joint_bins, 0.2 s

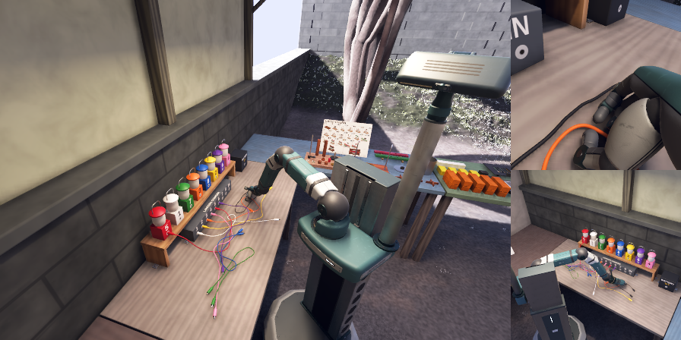R joints 95 74 80 -20 44, 34 -685 756, 39 -31 -87, -62 -78 1, 5, tips 19 32 106, 18 60 107, 7 44 74. Torso joints 688. Base. Camera 709 447 1752, -47 -72 -51, -84 54 2

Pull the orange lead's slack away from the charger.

128 128 128 128 128 17 128 125 128 128 126 129 128 128 128 128 128 128 128
